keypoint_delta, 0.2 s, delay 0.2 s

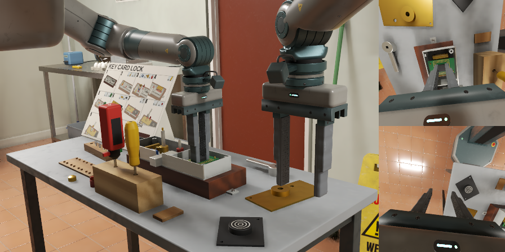R 173 274 683, 0 100 1, -67 -1 74, 62. L 10 335 1043, 0 100 0, -75 0 -67, 21. Base. Camera 417, -1 24 97, 100 5 0

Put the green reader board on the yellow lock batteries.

R500500500500500500500500500 L499496501489500489512500509 B500500500
